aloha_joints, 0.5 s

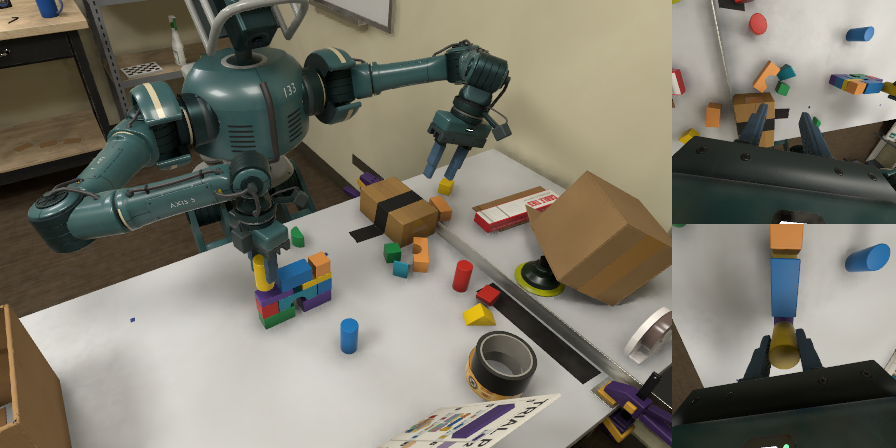R joints 88 42 -77 112 93 -101 -34, 411 -152 146, 1 0 -100, 97 25 1, 33. L joints 108 59 -88 100 118 -96 35, 431 242 241, -6 -31 -95, -17 -94 31, 45. Torso joints 263. Base. Camera 999 -353 744, -67 41 -63, 52 85 0
[1.891, 1.032, -1.538, 1.739, 2.058, -1.669, 0.611, 0.41, 1.543, 0.735, -1.352, 1.963, 1.622, -1.763, -0.594, 0.30, 0.263, 0.000, 0.000, 0.000]

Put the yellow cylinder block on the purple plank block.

[1.891, 1.032, -1.538, 1.739, 2.058, -1.670, 0.611, 0.41, 1.498, 0.745, -1.371, 1.975, 1.577, -1.723, -0.601, 0.00, 0.263, 0.000, 0.000, 0.000]
